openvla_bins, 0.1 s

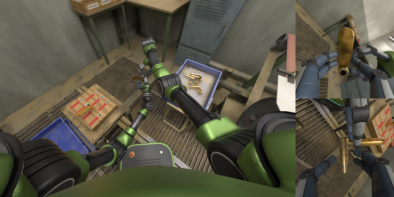R -36 -205 826, -42 70 59, -82 -1 -57, 40, tips 0 -29 145, 12 28 147, -12 28 147. L -59 -156 804, -41 -72 56, 46 -69 -56, 29, tips 0 22 145, 12 -25 146, -12 -23 146. Base. Head -4 58. Camera 1283, 0 -53 -85

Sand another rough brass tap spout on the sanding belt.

140 127 128 132 128 122 82 128 128 128 128 128 128 128 128 128 113 133 123 124 131 116 28 128 128 128 128 128 128 128 128 128 128 128 128 128 128
